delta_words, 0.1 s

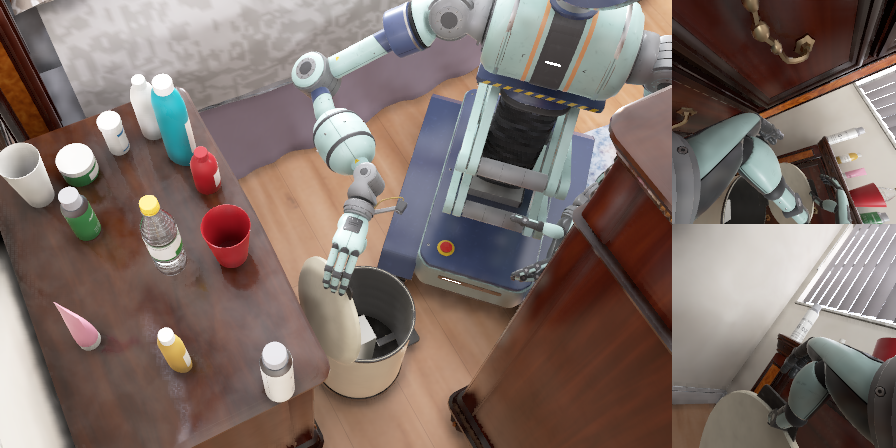R 49 1409 614, -22 71 -66, -23 -70 -68, 58, tips 14 11 124, 21 84 126, 4 84 125, -12 84 122. L 408 1376 683, -100 -7 -3, -1 -26 97, 96, tips 15 12 123, 21 -106 124, 4 -106 125, -13 -107 122. Camera 2029, 2 88 47, 100 -2 0

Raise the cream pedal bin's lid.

R left 31 up 9 near 14 tipaway 1 cw 1t501499499i500500500m500500500r500500500 L right 0
